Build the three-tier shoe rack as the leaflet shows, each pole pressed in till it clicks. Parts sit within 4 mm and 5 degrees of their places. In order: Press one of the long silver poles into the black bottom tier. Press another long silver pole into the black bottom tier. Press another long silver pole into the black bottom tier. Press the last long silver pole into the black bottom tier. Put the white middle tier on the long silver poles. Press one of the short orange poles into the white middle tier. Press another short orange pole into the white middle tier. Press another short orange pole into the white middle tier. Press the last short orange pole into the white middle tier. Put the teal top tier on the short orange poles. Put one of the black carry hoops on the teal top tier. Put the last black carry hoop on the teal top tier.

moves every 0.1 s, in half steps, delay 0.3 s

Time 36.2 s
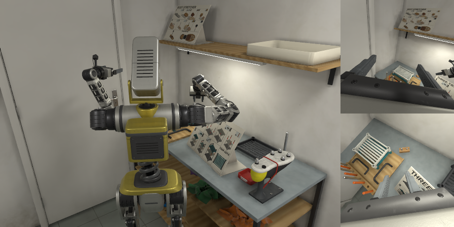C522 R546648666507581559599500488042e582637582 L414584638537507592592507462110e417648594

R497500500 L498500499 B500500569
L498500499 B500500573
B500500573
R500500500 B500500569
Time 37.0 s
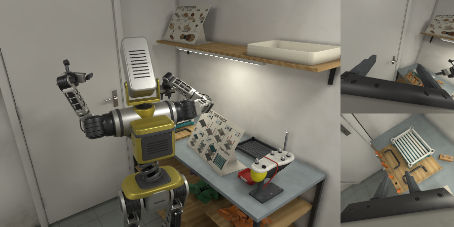C522 R486648681485581557597500525042e552637615 L373584607502507600600507498110e393648569

R504500501 L503500503 B501500511
R506500502 L503500503 B507500502
L502500504 B520500499
B535500499
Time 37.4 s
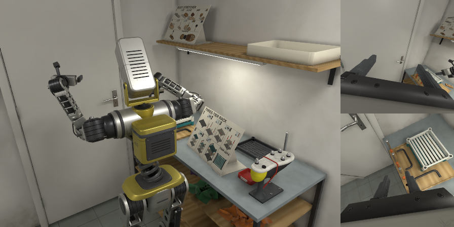C522 R468648681479581555594500535042e539637624 L364584596491507599599507509110e387648558

B547500500
B555500501
B560500500
B561500500
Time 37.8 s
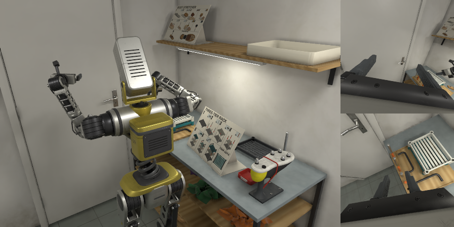C522 R464648690479581555594500535042e535637631 L360584605491507599599507509110e383648565

B559500500
B552500500
B542500500
B529500500
